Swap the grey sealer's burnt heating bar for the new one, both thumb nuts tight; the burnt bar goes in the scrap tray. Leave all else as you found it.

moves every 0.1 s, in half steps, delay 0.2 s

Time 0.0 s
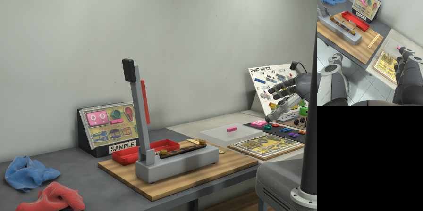C513 R603575575433560544539478589152t500408676i530590678m500590678r470590678e613471477

hold
R500498500
R500492500e500492500
R500482500e500482500
R500474500e500472502
R500466500e500464502
R500460500e500460500
R500454500e497460494
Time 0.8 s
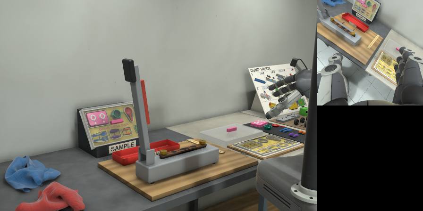C513 R604570575433560544539478589152t500408676i530590678m500590678r470590678e613465477

R500452500e497462492
R500456500e499462496
R500462500e500460500
R500462500e500460502
R500460500e500460502
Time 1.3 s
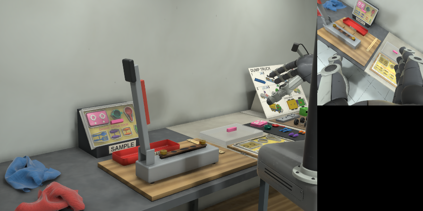C513 R603558575433560544539478589152t500408676i530590678m500590678r470590678e612454476

R500458500e500460500
R500462500e500460502
R500460500e500460500
R500460500e502460500
R500460500e500460500
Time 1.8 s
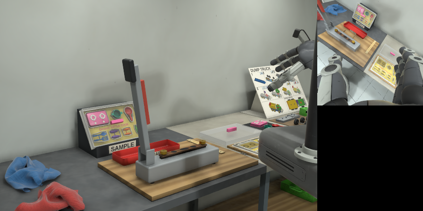C513 R603547574433560544539478589152t500408676i530590678m500590678r470590678e612443476

R500460500e500460502
R500458500e500460500
R500460500e500460502
R500460500e500460500
R500462500e502460502
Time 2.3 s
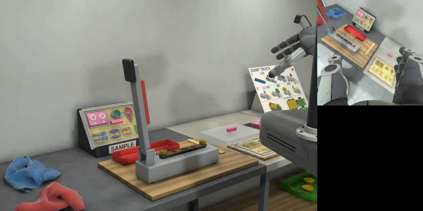C513 R603534574433560544539478589152t500408676i530590678m500590678r470590678e612432476

R500462500e502460502
R500460500e500460500
R500460500e500460500
R500462500e500460502
R500462500e500460502
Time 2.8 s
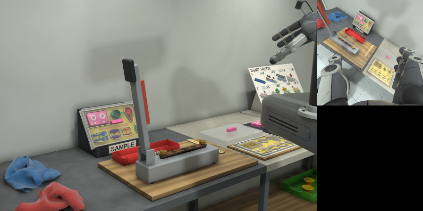C513 R603524575433560544539478589152t500408676i530590678m500590678r470590678e612420476

R500458500e500460500
R500458500e500460500
R500460500e500460500
R500462500e500460502
R500466500e503460506
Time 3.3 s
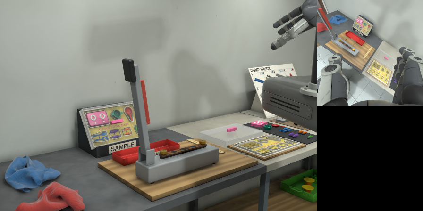C513 R603513574433560544539478589152t500408676i530590678m500590678r470590678e612409476

R500474500e506462509
R500484500e503476508
Re500490502
hold
hold
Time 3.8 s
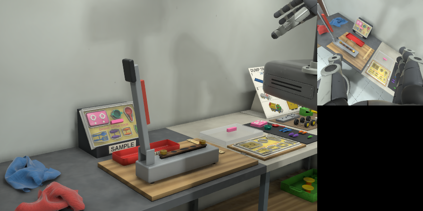C513 R604506575433560544539478589152t500408676i530590678m500590678r470590678e613401478

R500496500
hold
hold
R500500500i500504499r500504499
Ri500514494r500514494
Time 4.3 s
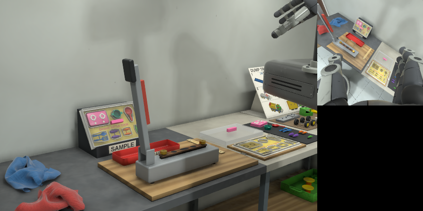C513 R603506575433560544539478589152t500408676i530591678m500590678r470591678e613401477

Ri500522488r500522488
Ri500520488r500520488
Ri500516489r500516489
Ri500514489r500514489
Ri500511491r500511491
Rr500507494
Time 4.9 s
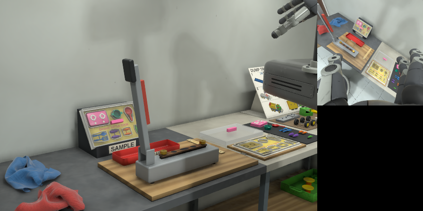C513 R603506575433560544539478589152t500407676i530616664m500590678r470616664e613401477

Rt500502500m500499500
R494496499491506506500t500510500m500490500
R484492499480516512500t500512500m500488500
R469490499467528520500t500511499m500489499
R459488499454538526500t500509499m500490499
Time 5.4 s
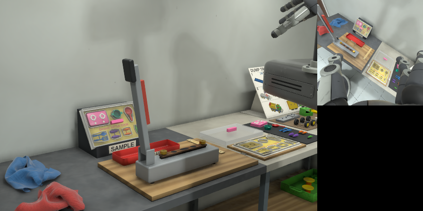C513 R602505575433560543545487588142t500416677i530625657m500581679r470625657e612401476

R451488500448544529500t500507500m500489500
R448494503446546530500t500507500m500488500e475502482
R442506504446546526500t500507500m500488500e472502493
R435520509447546521500t500507500m500488500e480500501
R429534512450544517500t500507500m500488500e491500510
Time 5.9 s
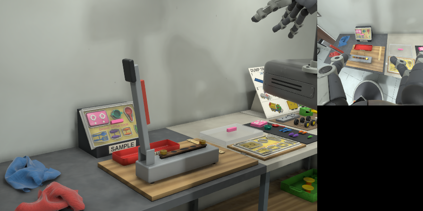C513 R590503575434563541571535561116t500426676i530625657m500566678r470625657e606402472

R427550511451544512500t500508499m500488500e501500520
R422562509453546510500t500509500m500488500
R422574507457546507500t500509500m500488500
R424584505460544503500t500510500m500488500
R427590500464544500500t500510500m500488500
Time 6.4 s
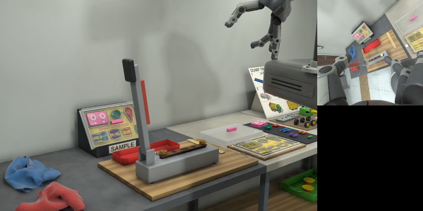C513 R569517577441573535579562504088t500437676i530625657m500548678r470625657e608402480

R430596496467544498500t500510500m500488500
R435602489469544497500t500509500m500488500
R441604486473544495500t500511500m500495500
R455596483479538494500t500512500m500495500
R464582482485532493500t500512500e517552613
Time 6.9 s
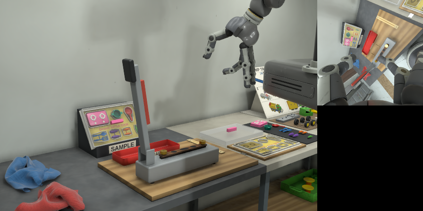C513 R549546576457585530567552448055t500451676i530625657m500530678r470625657e616407510

R473572484487530494500t500512500e498552594
R473576482489532494500t500512500e479558591
R470584477489536494500t500505499i500498502m500492498r500498502
R476572480491532493500t500502500i500499500m500499500r500500501
R485548486493522495500t500504499m500496499
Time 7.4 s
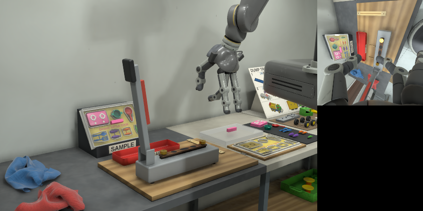C513 R541567571470591529551541425037t500467676i530625657m500527678r470625657e614424539

R494526491495512497500t500504500i500501499m500504501
Rt500503500
R500500500500500500500r500501499
hold
hold
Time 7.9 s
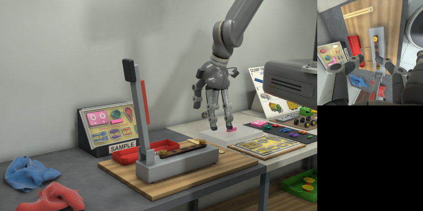C513 R538576569477593529541536416033t500470676i530625657m500526678r470623658e609430545

R501510504496506499500
R502522510491514495500r500502498
R503538518483524493500e478530528
R504552524476534490500e495558552
R507560529473540486500e500578561
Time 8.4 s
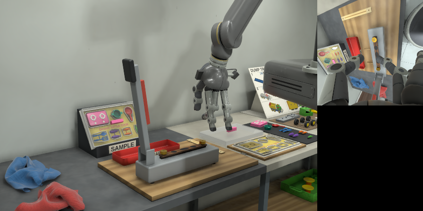C513 R539579570481595526535531412033t500471676i530625657m500527678r470623658e606433548

R507564531471542485500e496582558
R506562525471540487500e494580550
R505546517478530492500
R504528510487518494500
R503510504
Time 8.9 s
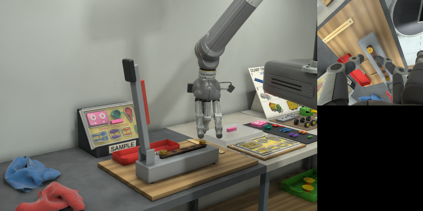C513 R540596577498600504502504400033t500471676i530625657m500527678r470623659e606454563

hold
hold
hold
hold
R500518500
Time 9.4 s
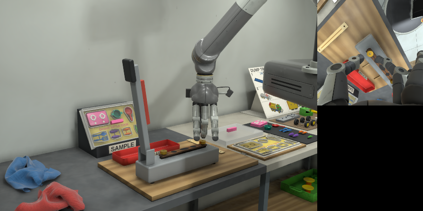C513 R541599578500600500497500400033t500471676i530625657m500527678r470623659e606456564

R500536500
R500542500500502500500
R500536500
R500520500
R500506500
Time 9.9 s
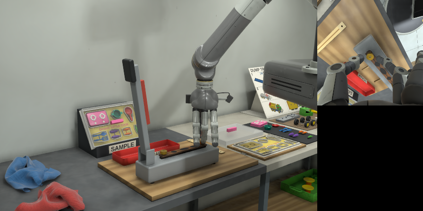C513 R541606578500600500496500400033t500471676i530625657m500527678r470623659e603461566

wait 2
Rt500504500m500496500r500502498
Rt500508500m500493500
Rt500504499i500498502m500493498r500501499
Rt500502500i500500501m500497500r500503498
Rt500505500m500501500
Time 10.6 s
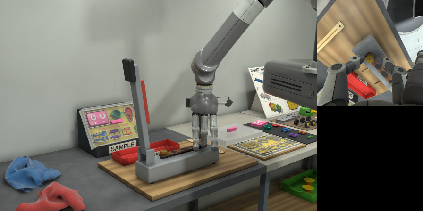C513 R541608578500600500496500400025t500475676i530625657m500523678r470622659e602462566

Rt500504501
Rt500501500
Rt500505498i500499500m500490497r500498502
Rt500511495i500496503m500480493r500493506
Rt500516493i500493506m500474489
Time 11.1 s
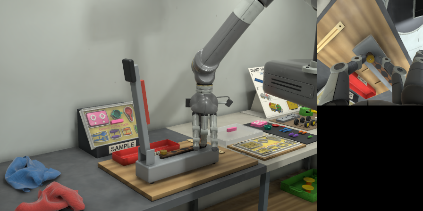C513 R541607578500600500496500400022t500477676i530623658m500523678r470624657e602462566

R500500500500494500500i500493505r500492506
R500500500500462500500t500516494i500495504m500474490r500492506
R498500500500428500500i500495503r500492506e531524513
R500500500500414502500i500493504m500476490r500492505
R500500500500414502500i500495503r500492505
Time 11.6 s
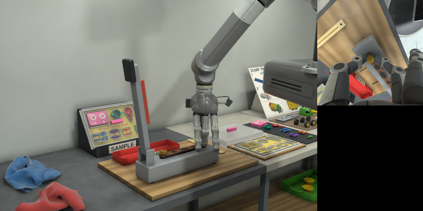C513 R541608578500600500517500401017t500479675i530612667m500519677r470614666e606465568

R500500500502414500500i500493504r500492505e532530511
R500500500502412500500i500493504r500492505
R500500500500412500500r500492504
R500500500500420500500i500495502r500495502
R500500500500452500500e519518505
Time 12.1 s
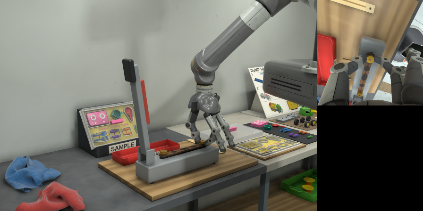C513 R541608578500600500585500448017t500479675i530602673m500519677r470602673e614473570

R500500500500484502500i500497501r500496501
Rt500513495i500496502m500479492
Rt500511496m500482493r500497501
Rt500509497i500498501m500486495
R502498500500502500500t500503499i500501499m500495498r500501500
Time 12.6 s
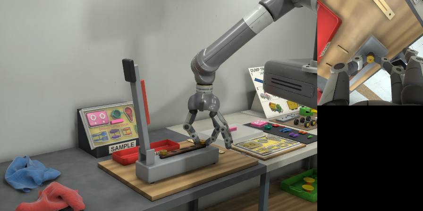C513 R541607578500600500597500475017t500479675i530595676m500519677r470594676e617475571

R502496500500506500500t500499500i500503499m500501500
R500494500500514500500t500498500m500502500
R500492500500524500500t500498500m500503500
R502494500500554500500t500497500m500503500
R500498498500584500500e474472492
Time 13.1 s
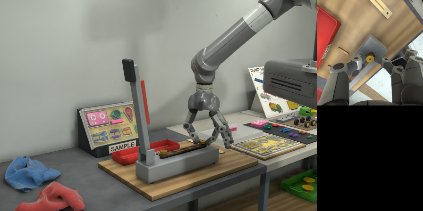C513 R541606578500600500594500465022t500476676i530598675m500522678r470595676e616473570

R500500500500598500500t500497499
R500500500500600500500i500508495m500501500r500510495
R500498500500600500500t500498500i500515491m500501500r500517491e465468486
R500498500500600500500i500520487m500502500r500517490
R500500500500600500500i500516489r500516489
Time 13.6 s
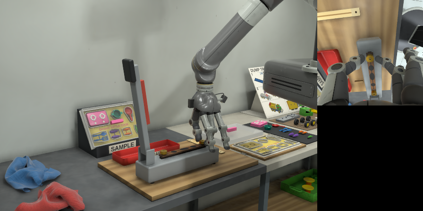C513 R541606578500600500520500402029t500472675i530608669m500525678r470607670e607464567

R498500500500600500500i500512491r500513490e459472485
R500500500500600500500i500507494r500510492
R502500500500600500500i500504496r500506495
R500500500498600500500
R500498500498592500500i500504496
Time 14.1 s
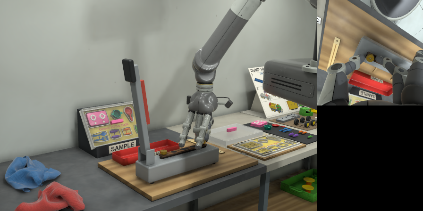C513 R541606578500600500430500428031t500472676i530621661m500526678r470623658e595456562

R500500500500556498500i500505496r500501499
hold
R502500500500502500500i500505496
Ri500502498
hold
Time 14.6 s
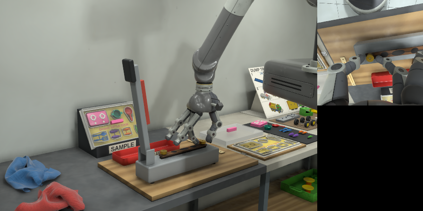C513 R541606578500600500410500457031t500472676i530624657m500526678r470624657e589453559

R500500498500498500500t500504500m500497500
R500500498500494500500m500496500
R500500500500492500500t500504500i500502498m500496500
R500500500500490500500t500504500m500496500
R500500500500486500500t500501500i500502498
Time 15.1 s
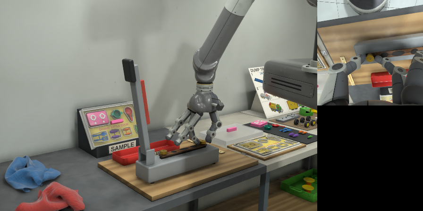C513 R541606578500600500411500454024t500475676i530623659m500523678r470624657e589453559

R500500500500478500500t500504499i500499500m500493498r500496504e515508507
R500500500500466500500t500507497i500496503m500488495r500493506
R500500500500438500500t500509497i500493506m500487495r500493506
R500500500500408500500t500509497i500494505m500487495r500492506
R502498500500394500500i500495503m500488496r500492506
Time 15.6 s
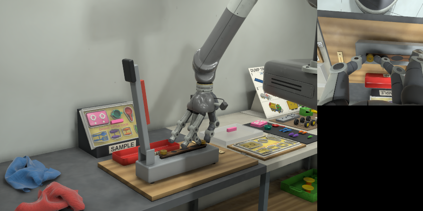C513 R541606578500600500431500428018t500478675i530615665m500519677r470619662e594455562

R500498500500394500500i500495503r500492506e550532522
R500500500500394500500r500492505
R500500500500394500500i500501499r500492505
R500500500500394500500r500492505e543534517
R500500500500394502500r500492505
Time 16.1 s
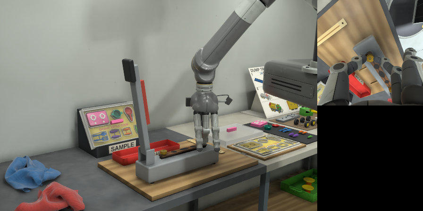C513 R541606578501600500536500407018t500478675i530603673m500520677r470606671e606464567

R500500500498396502500
R500500500500398500500e534536510
R500500500500398500500
R500500500500398500500e530534507
R500500500500398500500
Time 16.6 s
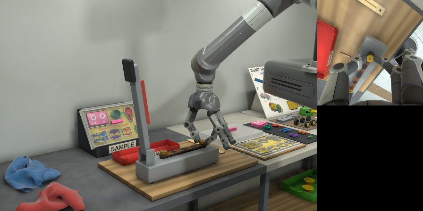C513 R541606578500600500596500472018t500478675i530602674m500520677r470599675e617474571

R500500498500398500500e527534505
R500500500500398500500
R502500500500398500500e525534504
R502500500500400500500
R500500500500402500500e523534502
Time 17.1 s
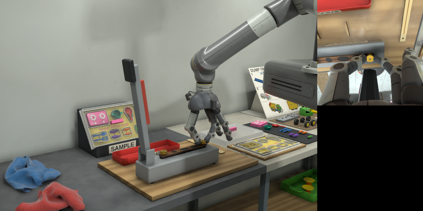C513 R541606578500600500570500572018t500478675i530602674m500520677r470599675e624483572

R502500500500404500500
R502500500500402500500e522536500
R500500500500402500500
R502500500500404500500e516530499
R502500500500404500500
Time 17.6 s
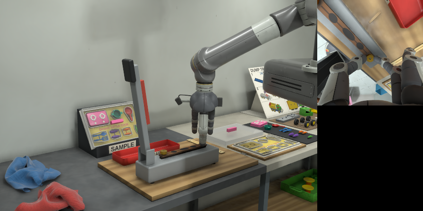C513 R541606578500600500492500600018t500478675i530602674m500520677r470599675e629493572

R500500500500402500500e514532500
R500500500500406500500
R502500500500436500500
hold
hold
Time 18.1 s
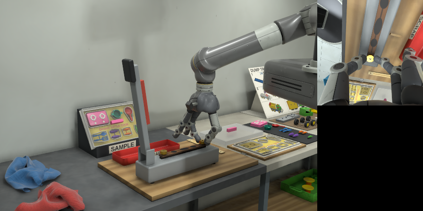C513 R541606578500600500420500560018t500478675i530602674m500520677r470599675e632500572

R500500500500500500500
hold
Rt500507498m500489496
R500500500500506500500t500503499i500502499m500495498
R500500500500512500500t500499500i500501500m500501500e500500500
R500500500500518500500t500498500m500502500
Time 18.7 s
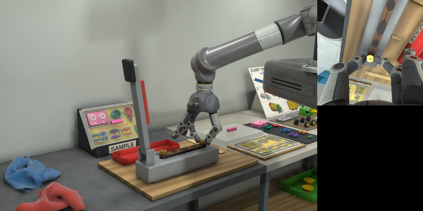C513 R541606578500600500422500562019t500478675i530602674m500520677r470599675e632499572

R500500500500528500500t500497500m500503500
R500500500500554500500t500497500i500499500m500503500e494488501
R500500500500584500500t500497500i500504498r500505497
R500500500500598500500r500506497e486470502
R500498500500598500500t500498500i500513491m500501500r500514491
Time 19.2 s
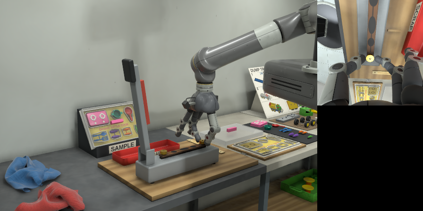C513 R541606578500600500455500589026t500475675i530603673m500524678r470600675e631496572

R500500498500600500500i500515489m500501500r500514491e486470500
R500500500500600500500i500514489m500501500r500512491
R500500500500598500500t500499500i500510492r500511491e484470499
R500498500500598500500i500506495r500505496
R502500498500600500500i500504497m500501500r500510491e479468497
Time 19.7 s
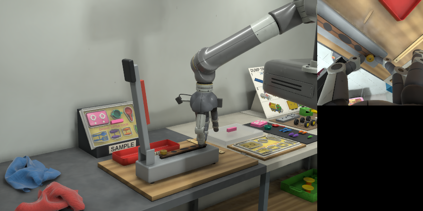C513 R541606578500600500556500583029t500472675i530622659m500525678r470616664e626487572

R500498500500600500500
R500500500500598500500r500505496e481470497
R498500500500598500500i500502498
R500500500500600500500i500502498r500504497e479470496
R500500500500600500500r500502498
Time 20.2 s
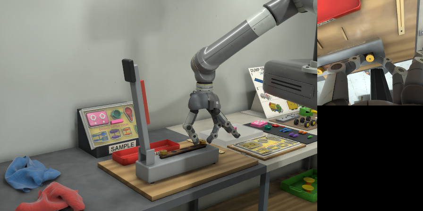C513 R541606578500600500599500511031t500472675i530623659m500526678r470623658e620478571

R500500500500598500500
R500500500500598500500i500503497e470466491
R500498500500598500500r500502498
R500498500500598500500e468468489
R500500500500598500500
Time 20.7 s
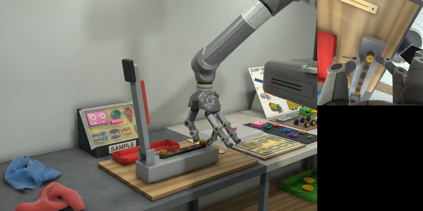C513 R541606578500600500565500424031t500472675i530622659m500526678r470623659e612468569

R502500500500600500500
R500500500500600498500e463472486
R500498500500598498500
R500500500500598500500
R500500500500598500500
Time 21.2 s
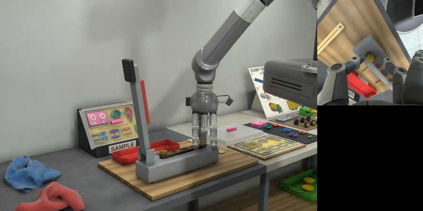C513 R541606578500600500475500403031t500472675i530622659m500526678r470623659e601460565

R500500500500598500500
R500498500500596500500e462480480
R500498500500564500500
R502500500500522500500
R502500500
